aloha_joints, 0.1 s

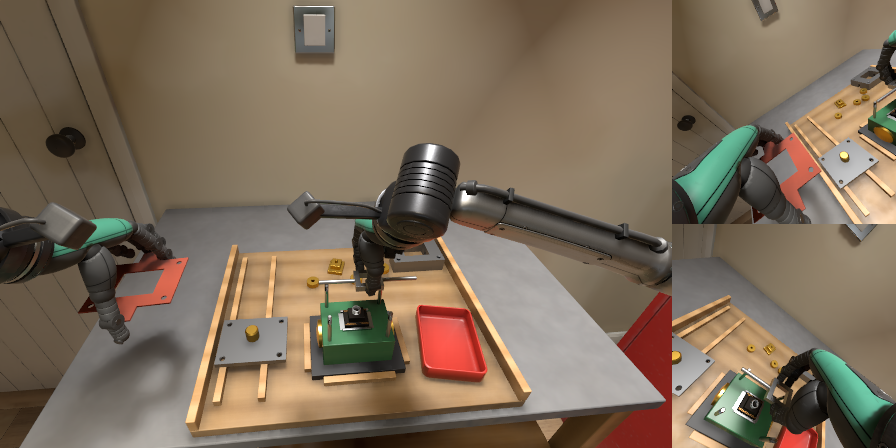R joints 82 44 -71 120 49 -90 69, 494 -87 152, 0 0 -100, 100 1 0, 29, tips 15 25 124, 23 70 125, 6 69 125, -10 43 56, -22 42 51. L joints 59 78 -45 133 64 -62 52, 466 202 178, 9 -21 -97, -99 12 -11, 96, tips 15 16 121, 21 -100 126, 4 -114 123, -12 -113 119, -28 -100 105. Torso joints 235. Base. Camera 151 -7 484, 82 -8 -57, -9 -100 1
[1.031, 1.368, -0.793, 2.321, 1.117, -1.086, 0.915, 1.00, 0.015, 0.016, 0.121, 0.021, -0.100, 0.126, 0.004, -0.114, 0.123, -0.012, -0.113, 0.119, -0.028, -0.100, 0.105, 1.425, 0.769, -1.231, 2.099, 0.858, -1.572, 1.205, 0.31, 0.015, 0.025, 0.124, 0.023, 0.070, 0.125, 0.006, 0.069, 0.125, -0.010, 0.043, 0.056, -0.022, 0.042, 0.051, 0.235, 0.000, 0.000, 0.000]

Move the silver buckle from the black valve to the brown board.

[1.031, 1.367, -0.793, 2.321, 1.117, -1.087, 0.915, 0.96, 0.012, 0.006, 0.123, 0.021, -0.096, 0.127, 0.006, -0.103, 0.125, -0.012, -0.104, 0.121, -0.028, -0.100, 0.105, 1.427, 0.822, -1.196, 2.006, 0.898, -1.498, 1.081, 0.15, 0.016, 0.038, 0.121, 0.023, 0.062, 0.123, 0.006, 0.063, 0.123, -0.010, 0.044, 0.056, -0.021, 0.041, 0.052, 0.235, 0.000, 0.000, 0.000]
